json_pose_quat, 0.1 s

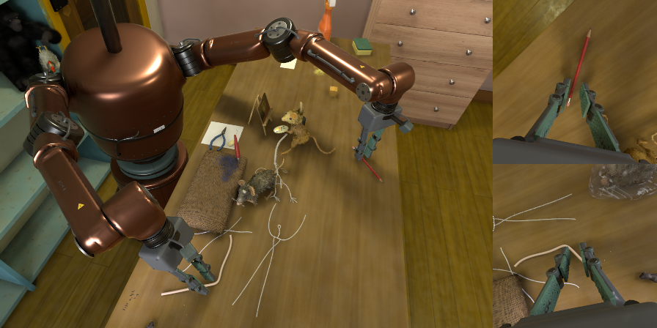R 897 2 36, 30 30 -91, 70 -71 0, 22. L 728 595 32, 0 0 -100, -6 -100 0, 22. Camera 1191 -36 764, -59 29 -75, 43 90 1
{"right": {"position": [0.897, 0.002, 0.036], "rotation": [0.082, -0.903, -0.371, -0.200], "gripper": 0.022}, "left": {"position": [0.728, 0.595, 0.032], "rotation": [0.002, -1.000, 0.030, 0.001], "gripper": 0.022}}

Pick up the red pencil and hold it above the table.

{"right": {"position": [0.897, 0.002, 0.028]}, "left": {"position": [0.729, 0.595, 0.025], "rotation": [0.002, -1.000, 0.030, 0.000]}}
